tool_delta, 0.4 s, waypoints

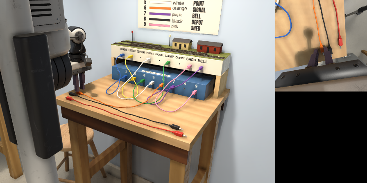R -247 376 946, -1 100 0, -57 -1 -82, 20. Base. Camera 407, 0 38 92, 100 -1 0

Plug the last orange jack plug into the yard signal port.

R500500516500500500500 B499500500
